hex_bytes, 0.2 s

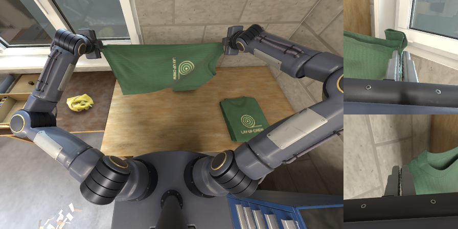R 275 389 643, -4 56 83, 3 83 -56, 3. L -360 386 613, -4 56 83, -3 -83 56, 4. Base. Head -2 61. Camera 1584, 0 88 48, 100 0 0

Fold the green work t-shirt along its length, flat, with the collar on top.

7FB9657A27B27FE801FFF80269A79F845801807FFF800800800800800
